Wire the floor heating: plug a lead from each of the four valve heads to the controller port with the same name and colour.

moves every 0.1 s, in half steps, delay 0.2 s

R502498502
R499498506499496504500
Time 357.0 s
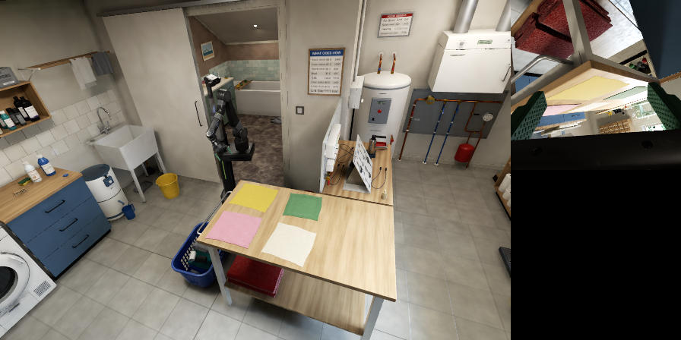C534 R404784724551563440583483553110e411667793

R492494514500490510500
R476488524500482522500
R454484536498470535500
R435476548500462545500
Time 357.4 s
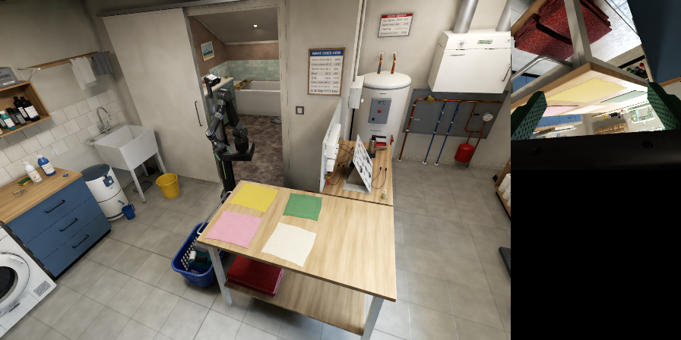C534 R402783726550565443581487557110e412667794

R420470554501458553500
R411462560506456556500
R401454564510458557500
R400446566512460555500
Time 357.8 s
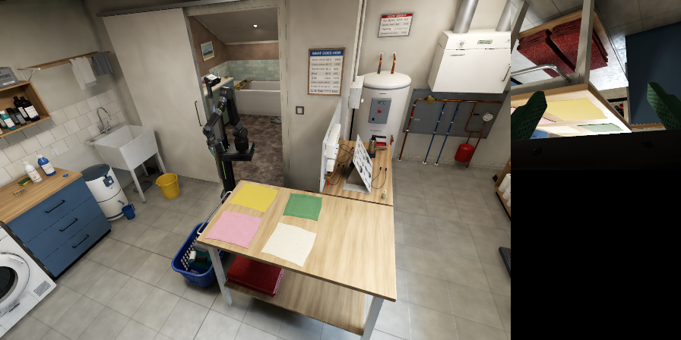C534 R385777738537583458558515580110e418664803

R402440568515462552500
R404434569519466552500
R408428569519470550500
R414420568520474547500
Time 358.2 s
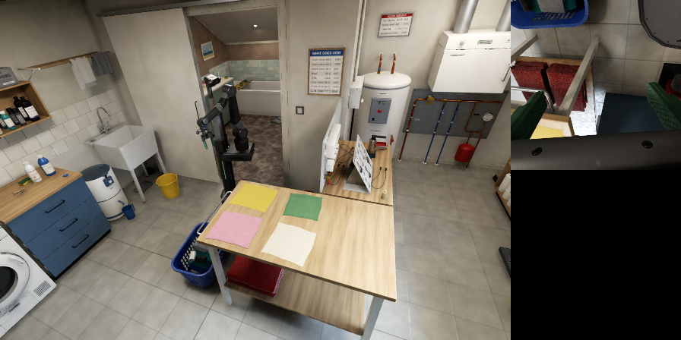C534 R363764752512596475526522594110e425662812

R419416569524478545500
R426414568525480540500
R438416564523484537500
R454430551519488529500
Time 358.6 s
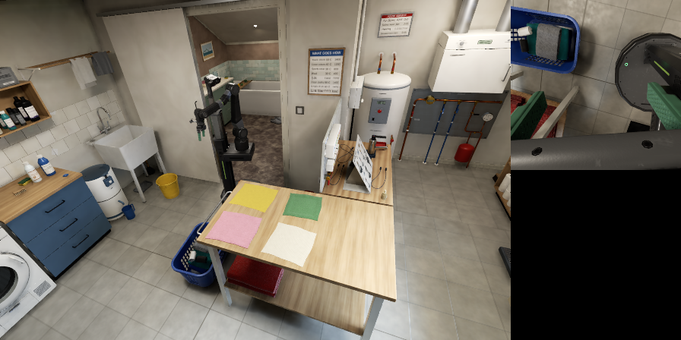C534 R346747766484598490503511599110e431662818

R474452535514494520500
R487474518508496511500
hold
R500498502
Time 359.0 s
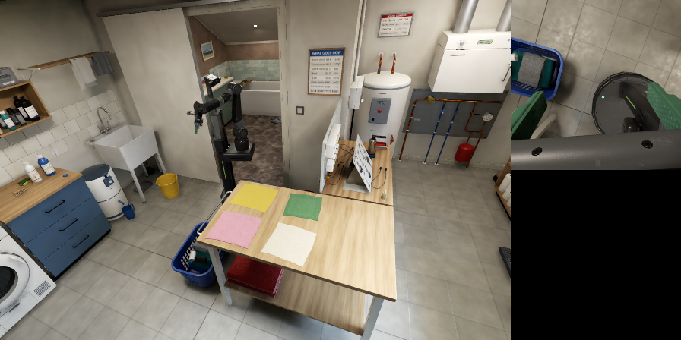C534 R339736774470595498497501600110e434662821

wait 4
R504498501
R506498501
hold
hold
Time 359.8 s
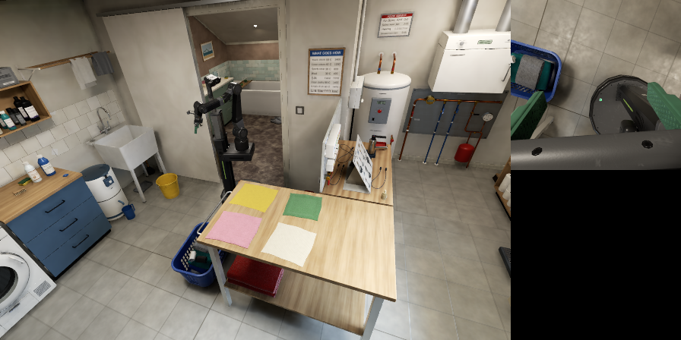C534 R338736774469595499496500600110e434662821

hold
B497499502
B490497506
B479495512
B468492518
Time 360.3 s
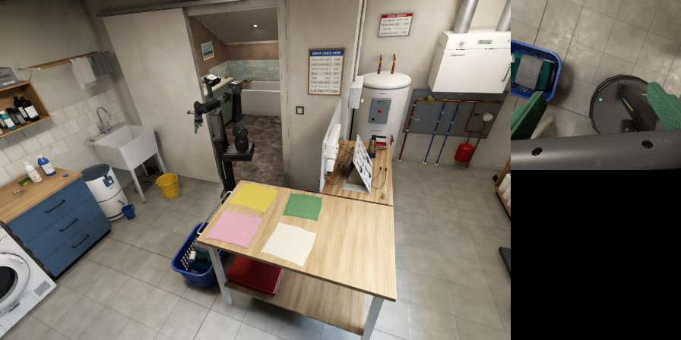C534 R338735774469595499495500600110e433662821

B459489524
B451487528
B445485532
B440483535
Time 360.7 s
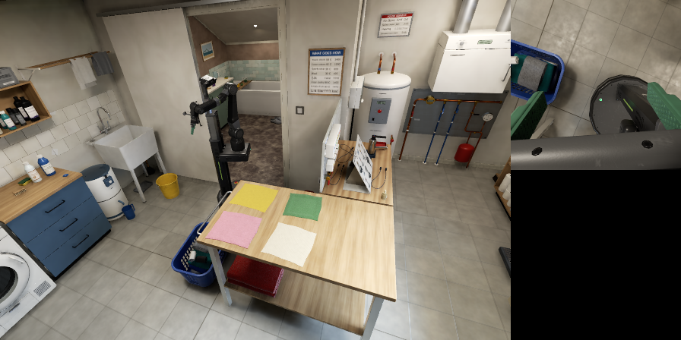C534 R326735768469595497490500599110e416662820

B437482538
B435482539
B435482538
B437483537
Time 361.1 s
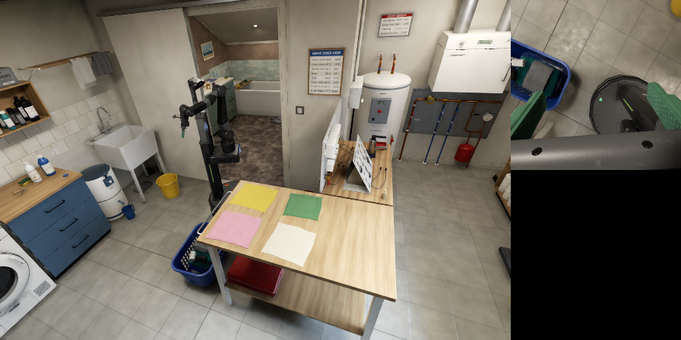C534 R306736754470595494479500598110e389662816

B441484535
B446485532
B453487527
B461489523
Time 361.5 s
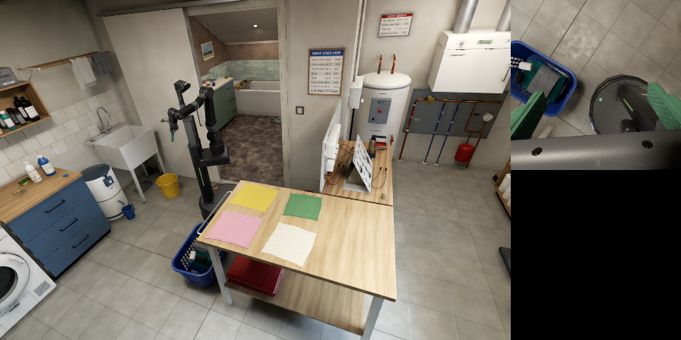C534 R288736741471595491470500595110e369662811

B470492517
B480495511
B491498506
B495500504
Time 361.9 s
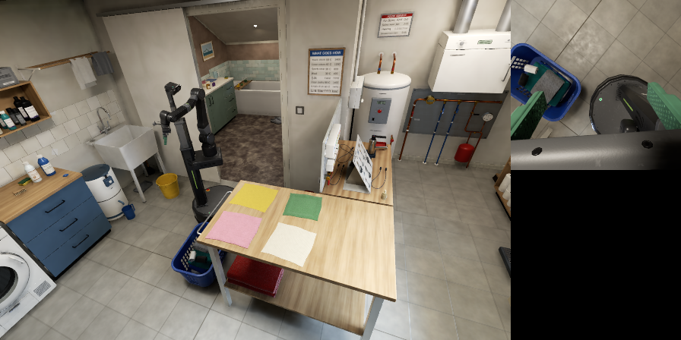C534 R276736728472595489463500593110e350662805

B491501506
B482501512
B472501519
B464501525
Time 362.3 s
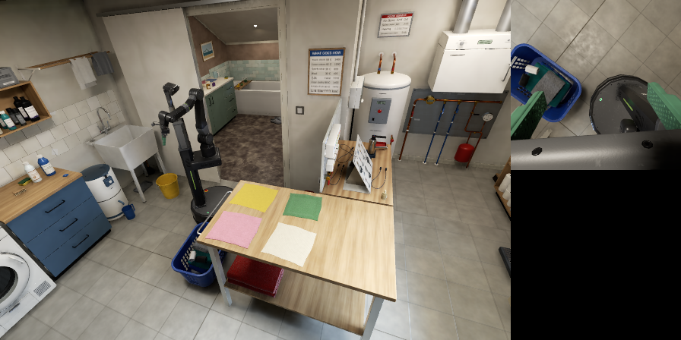C534 R275735727471595488461500592110e348662804

B457502529
B451502534
B445502538
B440501542
